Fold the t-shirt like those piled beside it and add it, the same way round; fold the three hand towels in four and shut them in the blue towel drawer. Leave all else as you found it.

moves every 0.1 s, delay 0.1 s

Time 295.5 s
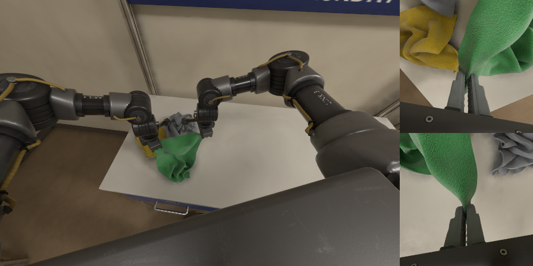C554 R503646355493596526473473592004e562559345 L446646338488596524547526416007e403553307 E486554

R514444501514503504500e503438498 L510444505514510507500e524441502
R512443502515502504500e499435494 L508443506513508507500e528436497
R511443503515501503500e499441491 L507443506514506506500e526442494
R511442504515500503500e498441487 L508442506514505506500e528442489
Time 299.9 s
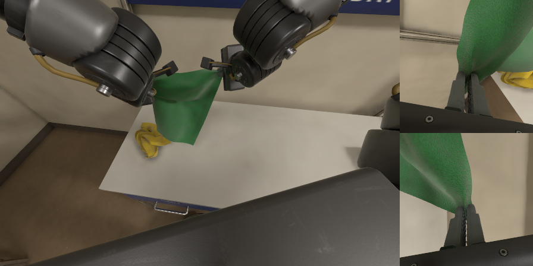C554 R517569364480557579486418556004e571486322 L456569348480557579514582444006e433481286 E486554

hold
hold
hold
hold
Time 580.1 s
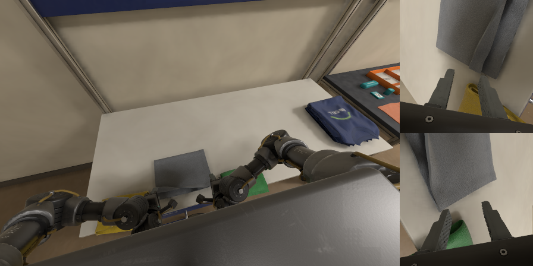C554 R514673303482569570483428567046e574616317 L449674289483573566518568429030e389618263 E486554

L500503516488500497487
L501503517487500496500
R500500499 L501503518486500496497
R500500499 L499504518487501496500
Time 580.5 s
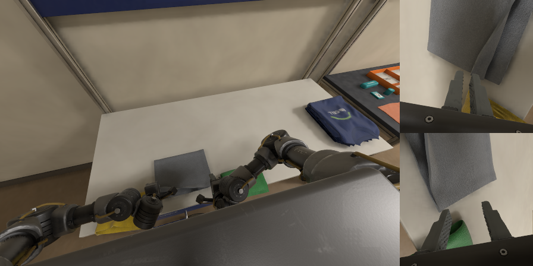C554 R514673303482570570483428567046e574616317 L450675295486584553521555419007e384621252 E486554

L496506516488501496500
L495508516488500497500
L494512517486500497493
L495515515485500497500
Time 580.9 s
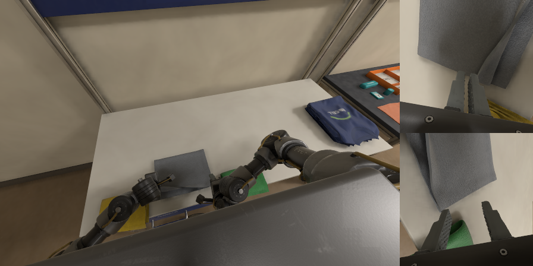C554 R514673303482569570483428567046e574616317 L448678302490592537523538410001e402637224 E486554

L496516511484500496500
L498517507485499496500
L499518504487499497500
L500517502488500498500
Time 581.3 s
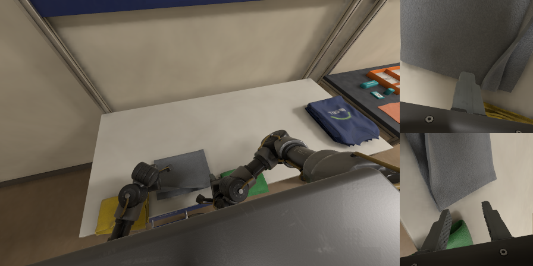C554 R514673303482570570483428567046e574616317 L446684306496598517525517405000e431643221 E486554

L500515501488500498500
L502511498490500498500
L502505494494500498500
L503502487497500499500
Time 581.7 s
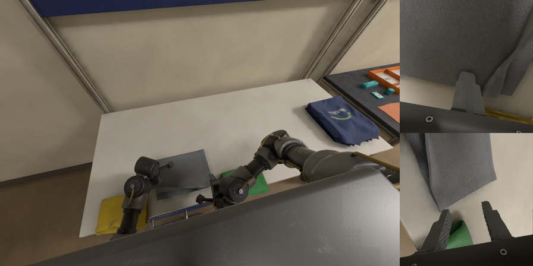C554 R514673303482570570483428567046e574616317 L447690306499600503525503403000e438643227 E486554

L504501483498500499500
L505500481
L505500481499500500500
L505499482e495500484
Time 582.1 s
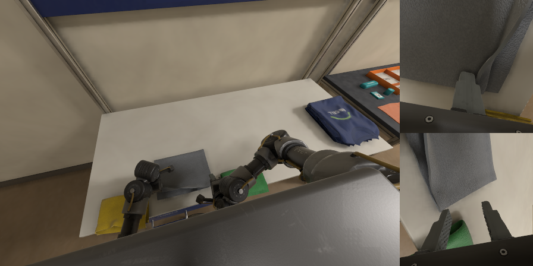C554 R514673303482569570483428567046e574616317 L448690299500600500525500403000e441643224 E486554

L504500482
L505499482
L504499482502500500500
L505496483503500501500
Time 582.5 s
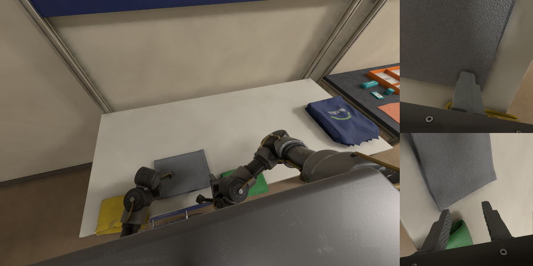C554 R514673303482569570483428567046e574616317 L450690292500600500525500403000e439643217 E486554

L504495485504500501500
L503492489507500502500
L501490492511500503500
L500487496513500503500
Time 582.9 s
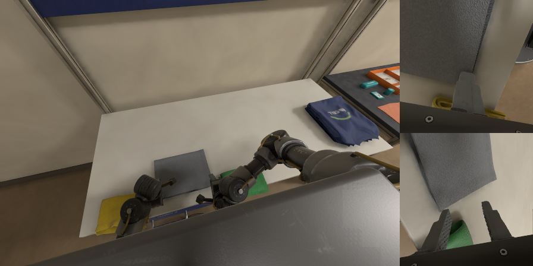C554 R514673303482569570483428567046e573616317 L451687287497600508525508404000e434643209 E486554

L500486498513500503500
L501488499510500502500
L500492499506500501500
hold
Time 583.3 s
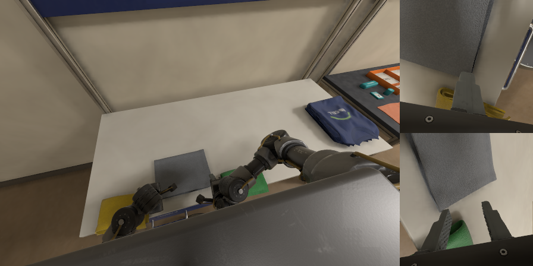C554 R514673303482569570483428567046e574616317 L452682286493597523524524406000e416641208 E486554

L501498500
hold
hold
hold
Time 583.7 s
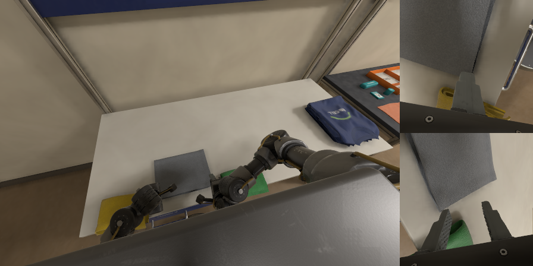C554 R514673303482569570483428567046e573616317 L452682286494597524524525406000e414640208 E486554

hold
hold
R499500500
R495502501499500502500
R488505504497500504500
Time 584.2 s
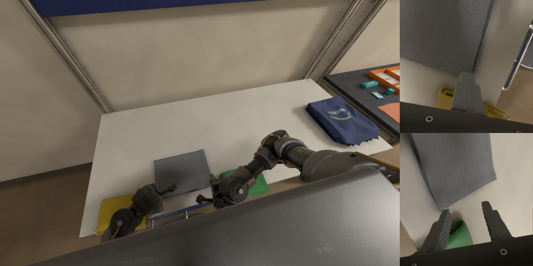C554 R514673303482569570483428567046e574616317 L452682286494597524524525406000e414640208 E486554

R480508507494499506500
R472511510492500508500e485491511
R466513512489500509500e481489512
R462514513486501509500e477486514
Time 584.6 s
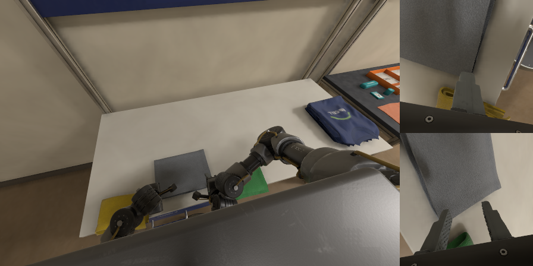C554 R507676306477572565488431572046e569613320 L452682286494597524524525406000e414640208 E486554

R461513514484503508500e473482517
R461512515482505507500e470478518
R464509516480507505500e468475518
R467505516478509502500e467472518
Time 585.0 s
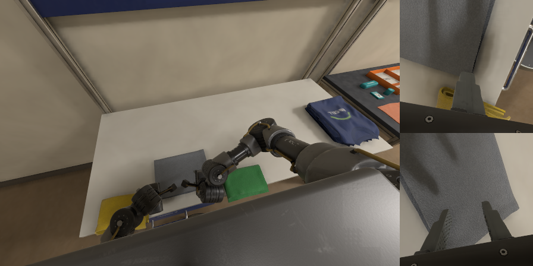C554 R490682312470582549499449586046e555604328 L452682286494597524524525406000e414640208 E486554

R473500515478512499500e467470516
R478495514478514497500e467468514
R483490512479517495500e468468512
R487486509481518493500e470469510
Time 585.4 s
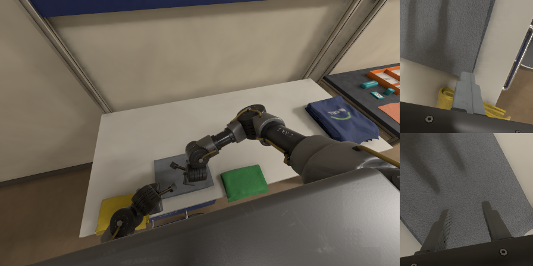C554 R480682317476592530512472595046e546595332 L452682286494597524524525406000e415640208 E486554

R491482507483518492500e471470507
R493480504485518492500e475473505
R495479502487517492500e478476503
R497482500489514493500e481481501
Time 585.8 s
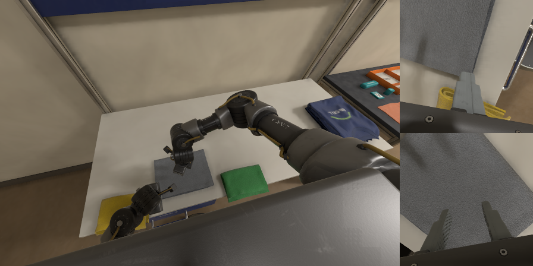C554 R476675320490599512534492594046e535584335 L452681286494597524524525406000e415640208 E486554

R498485500492511494500e486484501
R499489500495508496500
hold
R500498500499501499500
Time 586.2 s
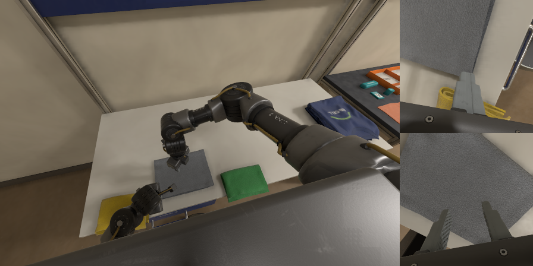C554 R475670320499600501548500588046e529578336 L452682286494597524524525406000e415640208 E486554

hold
R500500500
hold
R500501500500500500505 L499500500500500500510
R500503500 L497499502500500500506
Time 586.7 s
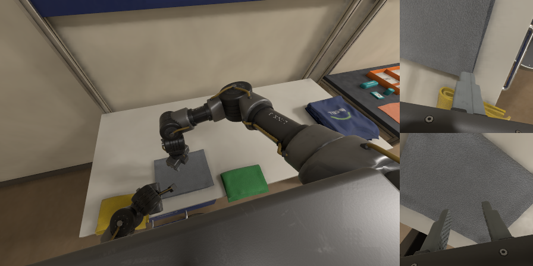C554 R475669320500600500549500587046e529577336 L452682286494597524524525406000e415640208 E486554

R501507500500500500521e497499499 L494498504500500500510
R501515500e497503498 L489497508
R500521500500500500523 L483496512499500500509
R500525499 L478495515498500500500
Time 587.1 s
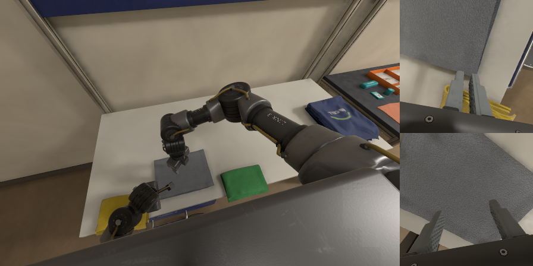C554 R475673320500600500549500587074e528577335 L449681288494597524524525406017e417641207 E486554

R500525500500500500523 L476493516498500499508
R501525500 L475493516498500500500
R500524500500500501510 L474493516498500500509
R500522500 L474493517498500500500
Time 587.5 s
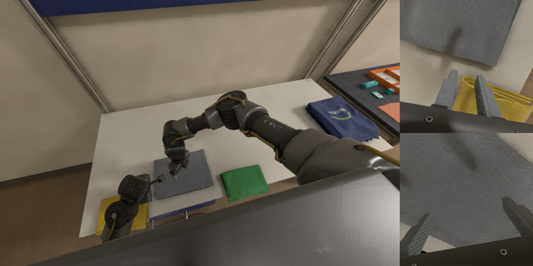C554 R475683320500600500549500587110e527584332 L439678294495598521524522405034e428642207 E486554

R500521500 L474494517498500500507
R500518500 L476494516498500500500
R500516500 L478494514498500500503
R500511500 L484495511
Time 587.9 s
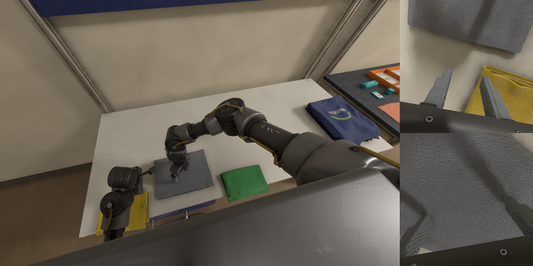C554 R475691320500600499549501587110e527589330 L429676300496598518524519405046e435643215 E486554

R500507500 L489497507
L495499503
hold
hold
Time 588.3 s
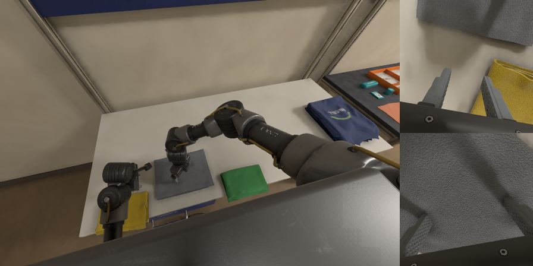C554 R475692321500600500549500587110e526591329 L426675303496598518524518405046e436643220 E486554

hold
hold
L499500501
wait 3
R500503500500499500500
R500503502500497500500
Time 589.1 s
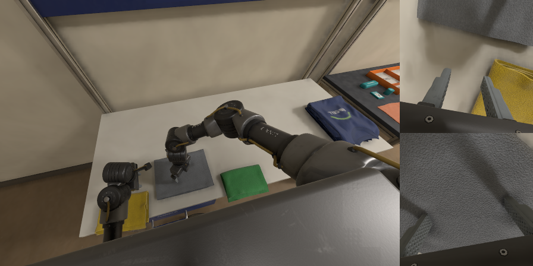C554 R475692321500600500549500587110e526591329 L425675303495598518524518405046e436643220 E486554

R500503504500494500500
R500503506500492500500
R500503508500489500500e494493501
R499503510500486500500e493493500 L500500501
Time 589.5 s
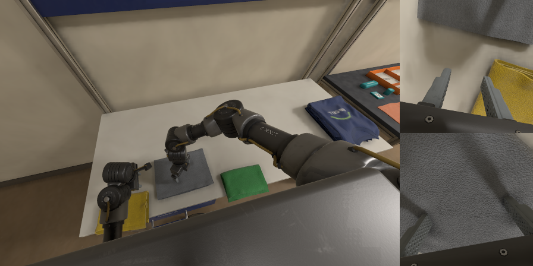C554 R475692322500600500543500590110e526590329 L425675303495598518524518405046e436643220 E486554

R499503511500484500500
R499503509500483500500
R500503508500483500500
R500503507500483500500
